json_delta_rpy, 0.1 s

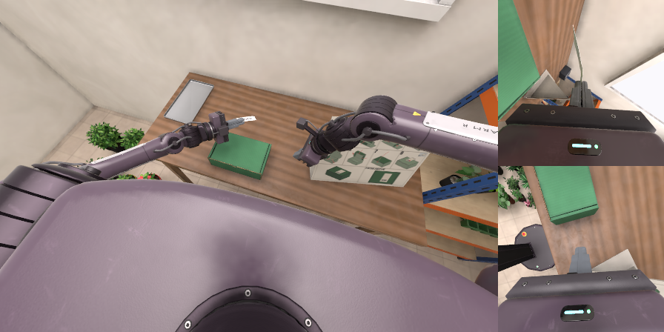R 439 -70 1019, 14 32 -94, 97 -23 7, 0. L 529 176 1018, 71 -67 -20, 44 22 87, 0. Base. Camera 112 19 1558, 40 12 -91, 28 -96 0

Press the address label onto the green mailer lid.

{"right": {"position": {"x": 4.9, "y": 16.9, "z": -6.2}, "rotation": {"roll": 1.5, "pitch": -1.5, "yaw": 1.5}}, "left": {"position": {"x": -13.8, "y": 2.0, "z": -2.4}, "rotation": {"roll": 0.1, "pitch": -0.3, "yaw": -3.9}}}
